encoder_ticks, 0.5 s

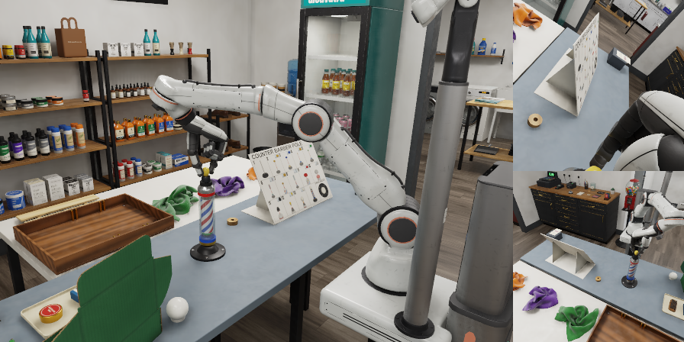R joints -27 38 50 -90 147 61, 647 168 305, 1 1 -100, -17 -99 -1, 7, tips 22 47 177, 22 86 178, 9 64 89, -15 61 79, -31 59 72. Torso joints 530. Base. Camera -293 992 714, 63 -71 -32, -75 -66 1
1740,2479,2620,1021,3717,2745,7,22,47,177,22,86,178,9,64,89,-15,61,79,-31,59,72,530,0,0,2048

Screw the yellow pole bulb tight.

1727,2397,2750,1142,3493,2797,9,22,46,177,22,87,178,9,64,89,-15,61,79,-31,59,73,530,0,0,2048
